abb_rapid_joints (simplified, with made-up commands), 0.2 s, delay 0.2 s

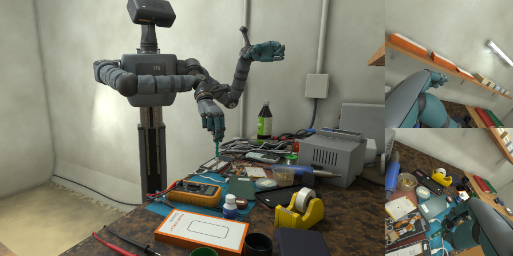R joints 79 -17 -91 84 35 -95 95, 394 199 126, 13 2 -99, 99 8 13, 1, tips 15 38 124, 25 56 126, 6 53 125, -10 43 56, -22 42 51. L joints -27 48 86 132 88 -64 70, 322 388 411, 79 -56 -24, -61 -76 -23, 96, tips 15 12 123, 21 -106 124, 4 -106 125, -13 -107 122, -28 -104 102. Torso joints 688. Camera 1174 -46 342, -96 20 -22, 20 98 -1
T_ROB_R: MoveAbsJ [79.0,-17.3,-91.0,84.5,35.2,-95.0,94.6], v10, fine, tool0;
T_ROB_R: g_MoveTo 1.2;
T_ROB_R: Set_thumb [15.2,38.4,123.7];
T_ROB_R: Set_index [24.5,55.8,125.8];
T_ROB_R: Set_middle [6.1,53.3,124.7];
T_ROB_R: Set_ring [-9.8,43.0,56.0];
T_ROB_R: Set_little [-21.9,42.0,50.7];
T_ROB_L: MoveAbsJ [-27.4,47.7,86.4,131.7,87.6,-63.7,70.2], v10, fine, tool0;
T_ROB_L: g_MoveTo 96.0;
T_ROB_L: Set_thumb [15.0,12.0,123.1];
T_ROB_L: Set_index [21.1,-105.6,124.2];
T_ROB_L: Set_middle [4.0,-106.2,125.3];
T_ROB_L: Set_ring [-12.6,-106.9,121.5];
T_ROB_L: Set_little [-28.1,-104.4,102.2];
Set_torso [688.3];

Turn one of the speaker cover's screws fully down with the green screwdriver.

T_ROB_R: MoveAbsJ [81.3,-3.1,-90.3,94.6,41.6,-70.3,68.4], v300, fine, tool0;
T_ROB_R: g_MoveTo 0.0;
T_ROB_R: Set_thumb [16.4,48.1,120.6];
T_ROB_R: Set_index [22.6,49.2,123.5];
T_ROB_R: Set_middle [6.3,49.2,122.8];
T_ROB_R: Set_ring [-9.9,43.2,56.0];
T_ROB_R: Set_little [-21.6,42.0,50.6];
T_ROB_L: MoveAbsJ [-27.4,47.9,86.5,131.7,87.5,-63.7,70.4], v20, fine, tool0;
